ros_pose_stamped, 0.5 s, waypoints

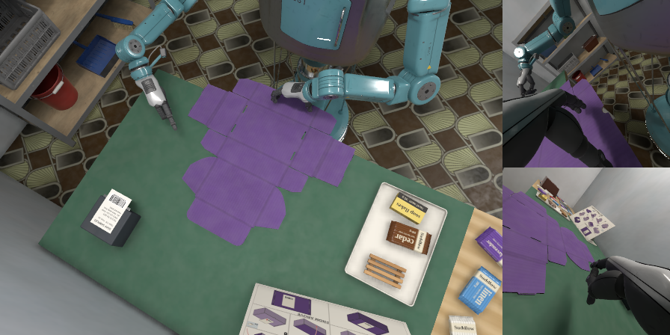R 520 -327 914, 16 18 -97, 64 73 24, 0, tips 26 83 88, 25 126 114, 5 41 106. L 302 28 887, 0 0 -100, -5 100 0, 96, tips 15 12 123, 21 -105 124, 4 -106 125. Base. Camera 803 211 1847, -24 -21 -95, -45 89 -8
right_pose: {position: {x: 0.5198, y: -0.3271, z: 0.9144}, orientation: {x: 0.348, y: 0.930, z: 0.114, w: 0.043}}
right_gripper: {position: 0.0000}
right_thumb: {thumb_x: 0.0263, thumb_y: 0.0830, thumb_z: 0.0878}
right_index: {index_x: 0.0248, index_y: 0.1260, index_z: 0.1137}
right_middle: {middle_x: 0.0050, middle_y: 0.0414, middle_z: 0.1055}
left_pose: {position: {x: 0.3023, y: 0.0278, z: 0.8870}, orientation: {x: -0.025, y: 1.000, z: -0.001, w: 0.001}}
left_gripper: {position: 0.0960}
left_thumb: {thumb_x: 0.0152, thumb_y: 0.0120, thumb_z: 0.1231}
left_index: {index_x: 0.0212, index_y: -0.1053, index_z: 0.1240}
left_middle: {middle_x: 0.0041, middle_y: -0.1065, middle_z: 0.1250}
base: {forward: 0.0000, left: 0.0000, turn_left: 0.000}

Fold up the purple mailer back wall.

right_pose: {position: {x: 0.5199, y: -0.3272, z: 0.9144}, orientation: {x: 0.348, y: 0.930, z: 0.114, w: 0.043}}
right_thumb: {thumb_x: 0.0263, thumb_y: 0.0835, thumb_z: 0.0872}
right_index: {index_x: 0.0264, index_y: 0.1370, index_z: 0.1039}
right_middle: {middle_x: 0.0051, middle_y: 0.0280, middle_z: 0.0825}
left_pose: {position: {x: 0.3024, y: 0.0278, z: 0.8871}, orientation: {x: -0.025, y: 1.000, z: -0.001, w: 0.001}}
left_gripper: {position: 0.0716}
left_index: {index_x: 0.0150, index_y: -0.1056, index_z: 0.1238}
left_middle: {middle_x: 0.0056, middle_y: -0.0432, middle_z: 0.0780}
base: {forward: 0.0000, left: -0.0001, turn_left: 0.000}
